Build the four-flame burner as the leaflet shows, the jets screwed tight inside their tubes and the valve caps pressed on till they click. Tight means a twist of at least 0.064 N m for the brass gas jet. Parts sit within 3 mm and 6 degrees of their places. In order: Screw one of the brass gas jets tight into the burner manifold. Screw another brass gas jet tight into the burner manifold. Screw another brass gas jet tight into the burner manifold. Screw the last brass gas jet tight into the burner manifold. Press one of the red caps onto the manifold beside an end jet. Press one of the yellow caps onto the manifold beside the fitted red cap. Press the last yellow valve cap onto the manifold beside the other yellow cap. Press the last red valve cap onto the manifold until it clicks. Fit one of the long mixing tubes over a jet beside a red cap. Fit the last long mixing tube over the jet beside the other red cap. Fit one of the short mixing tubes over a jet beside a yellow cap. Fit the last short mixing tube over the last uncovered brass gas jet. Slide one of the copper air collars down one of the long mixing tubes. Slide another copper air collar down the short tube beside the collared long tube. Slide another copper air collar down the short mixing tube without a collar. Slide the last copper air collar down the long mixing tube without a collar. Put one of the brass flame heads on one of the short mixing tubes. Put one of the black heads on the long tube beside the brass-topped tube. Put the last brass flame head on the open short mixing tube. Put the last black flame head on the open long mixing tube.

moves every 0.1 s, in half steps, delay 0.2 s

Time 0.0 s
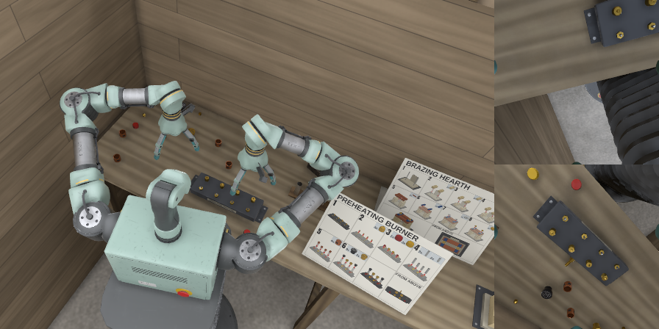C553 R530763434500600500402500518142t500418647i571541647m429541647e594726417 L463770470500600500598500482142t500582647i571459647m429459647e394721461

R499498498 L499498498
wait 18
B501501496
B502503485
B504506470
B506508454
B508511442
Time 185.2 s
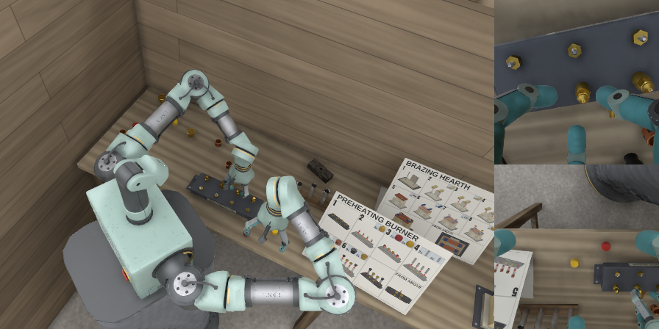C553 R545764385500600500442500581114t500434647i556532647m444532647e578727328 L525815456500600500401500511040t500528647i524486646m476486647e477720492

R517516491t500508500i490494500m510494500 L516502435499416499500
R520518491t500508500i490494500m510494500 L515504433500416500500
R521518490t500508500i490494500m510494500 L515506433500416500500
R523518491t500508500i490494500m510494500 L515508433500414500500
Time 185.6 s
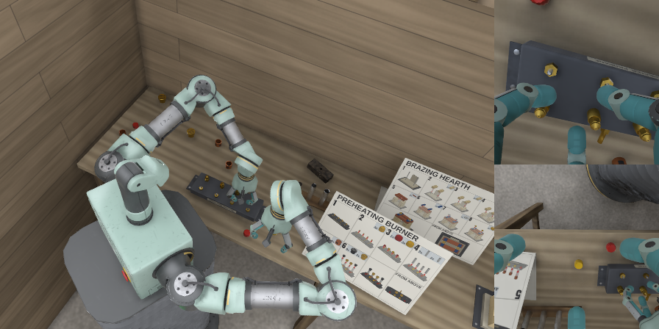C553 R548767384500600500442500581087t500443647i543525647m457525647e578729325 L529815444500600500409500459042t500529647i525485647m475486647e484720487

R520518491t500508500i489494500m511494500 L516512435499414499500
R518516493t500511500i490494500m510494500 L515514436499416499500
R514514494t500512500i495497500m505497500 L515518439499416499500
R511510494t500512500i496498500m504498500 L514522440500416500500
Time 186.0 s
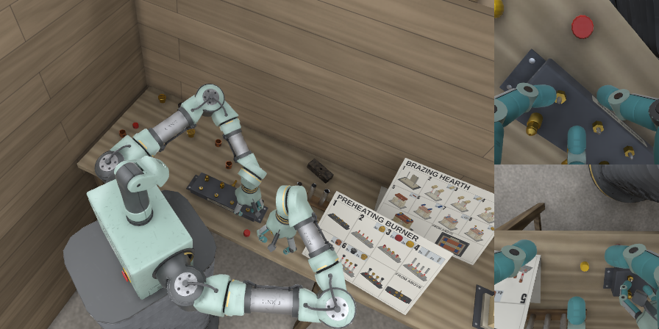C553 R552771382499600500442500581061t500454647i530517647m470517647e578731321 L532817433500600500439500421042t500529647i525485647m475486647e491723480

R508508494t500506500 L514528443500418500500
R507508496t500507498i488493496m512493496 L511530449500424500500
R508508497t500504500i499500500m501500500 L507528465500438500500
R507506499t500506499i495497498m505497498 L503524480499454499500
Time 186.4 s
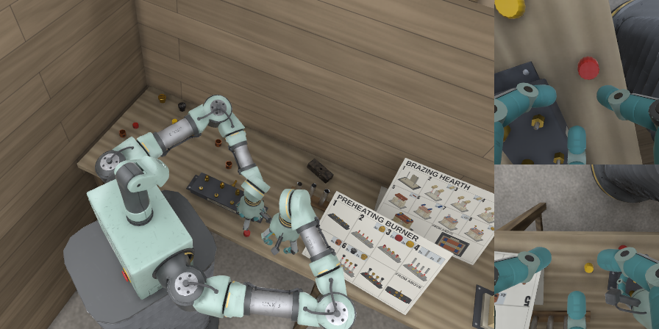C553 R555773381500600500442500581045t500466647i525514647m475514647e577733318 L535821423500600500482500402042t500529647i525485647m475486647e498729474

R504504499t500502501i505503502m495503502 L500514492500472497500
Ri504502501m496502501 L497506497
R497498500
hold
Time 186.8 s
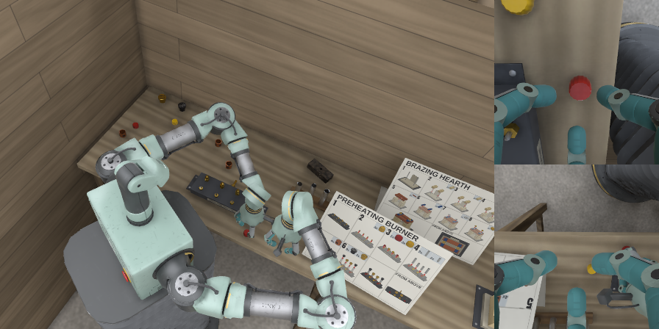C553 R557775381499600500442500581035t500472646i521512646m479512646e577733317 L536825419500600500508500400042t500529647i525485647m475486647e501734471

L497498500
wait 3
R493494501
hold
hold
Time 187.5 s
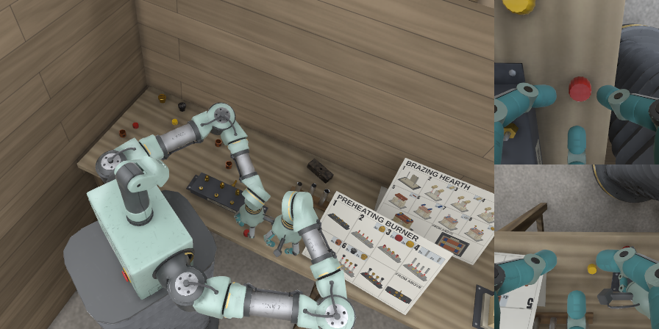C553 R557775381500600500442500581041t500471647i525514647m475514647e577734317 L536825419500600500509500400042t500529647i525485647m475486647e501735471

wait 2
L493508499t500499500i499501500m502501499
L491522497t500495498i494504498m507504497
L489538497499500501500t500498500i498501500m502501500
L491546497t500496499i495503499m505503499
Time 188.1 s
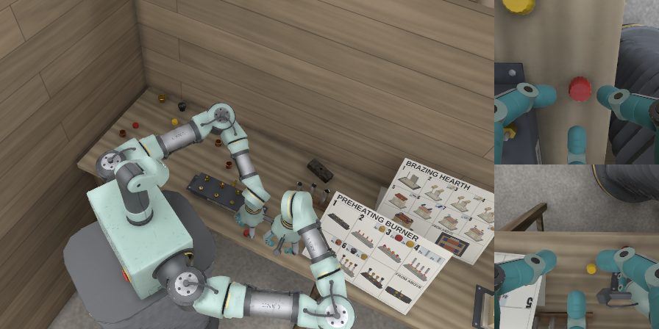C553 R556774381500600500442500581041t500471647i525514647m475514647e577733317 L536825419501600500509500400041t500529647i525485646m475486647e501735471

L493546499t500502501i501499501m498499501
L496538499t500501501
L497522500m497498501
L497508500
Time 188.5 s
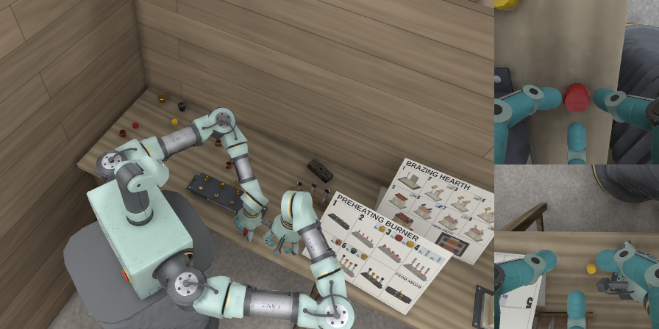C553 R556774381500600500442500581041t500471647i525514647m475514647e577733317 L535832418500600500509500400032t500525646i521488646m480489646e502740471

hold
Lt500495500i497502500m504502500
Lt500494500i496502500
Lt500494500i496502500m505503500
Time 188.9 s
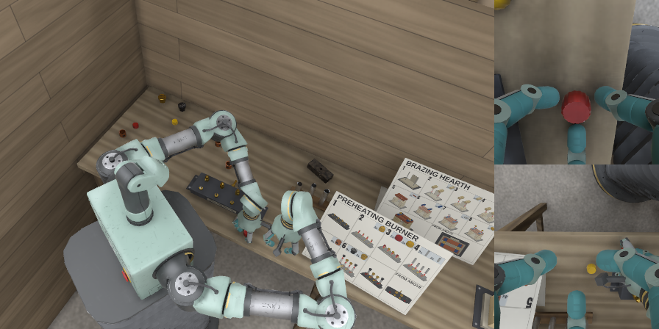C553 R556774381500600500442500581041t500471647i525514647m475514647e577733317 L535836418500600500509500400037t500527647i523487646m477487647e502742470

Lt500494500i496502500m504503500
Lt500494500i496503500m504503500
Lt500494500i496503500m505503500
Lt500496498i496503498m504502498
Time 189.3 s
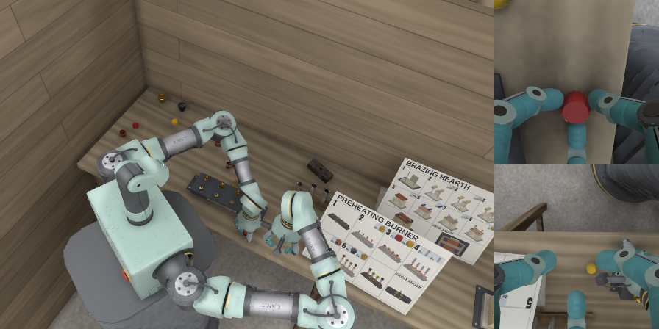C553 R556774381500600500442500581041t500471647i525514647m475514647e577733317 L535836418500600500509500400025t500520647i519489647m482490647e502742470

Lt500491495i489507494m511506494
Lt500486492i482511489m518510489
Lt500485492i481511489m519511489
Lm518511489
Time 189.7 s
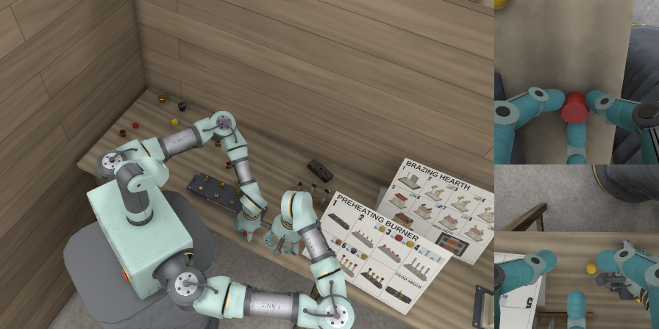C553 R556774381500600500442500581041t500471647i525514647m475514647e577733317 L535835418500600500509500400021t500517647i517490647m484490647e502742470

Li481510489
hold
Li480510489
hold
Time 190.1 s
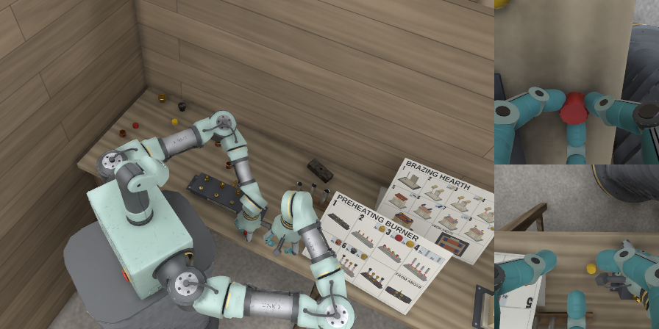C553 R556774381500600500442500581041t500471647i525514647m475514647e577733317 L535836418500600500509500400019t500516646i517490646m485491646e502742470

hold
L497480500
L497464503500494500500
L499446510500476500500
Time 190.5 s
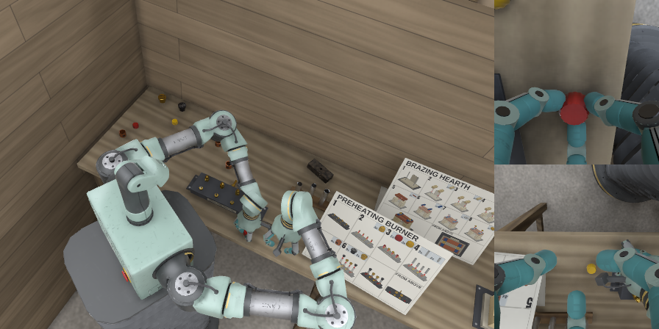C553 R556774381500600500442500581041t500471647i525514647m475514647e577733317 L535836418500600500509500400019t500516646i517490646m485491646e502742470

L497438520500454500500
L499434535500434500500
L499434550500422500500
L499438561500414500500
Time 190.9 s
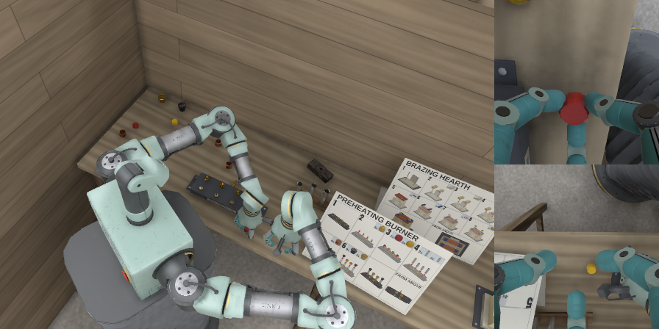C553 R556774381500600500442500581041t500471647i525514647m475514647e577733317 L535830419500600500516500401019t500516646i517490646m485491646e501738472

L498446568500414500500
L498458574501416501500
L498474571501422501500
L499494555500434500500
